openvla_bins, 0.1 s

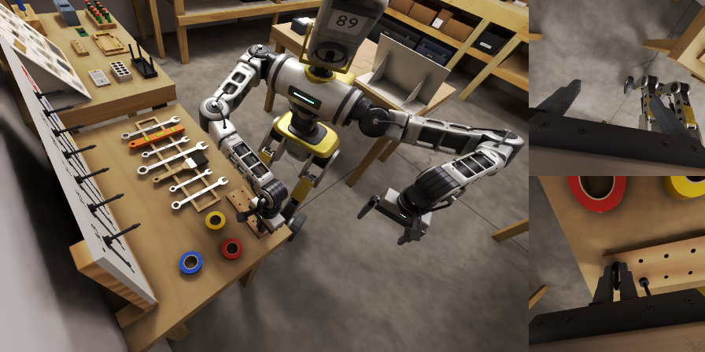R -9 170 786, -16 60 79, -63 -67 39, 11. L 323 142 653, -16 59 79, -81 -54 24, 110. Base. Camera 760, 16 -59 -79

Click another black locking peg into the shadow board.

128 128 128 128 128 128 0 128 128 128 128 128 128 255 128 128 128
